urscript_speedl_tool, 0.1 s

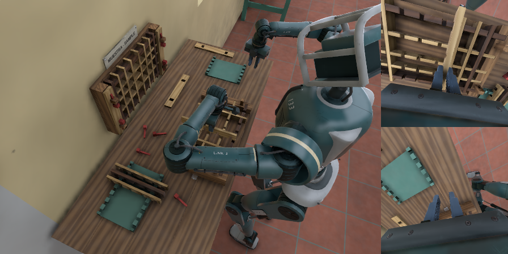R 333 867 1027, 0 100 0, 79 0 -62, 22. L 105 899 647, 0 100 -1, -39 -1 -92, 9. Base. Camera 1039, 1 81 59, 100 -1 0

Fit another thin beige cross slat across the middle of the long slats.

speedl(in_tool([0.000, 0.000, 0.000, 0.00, 0.00, 0.00]), a=5) # right
rq_move(203) # right
speedl(in_tool([0.027, -0.058, 0.123, 0.00, 0.00, 0.00]), a=5) # left
rq_move(254) # left
set_base([0.000, 0.000, 0.00])
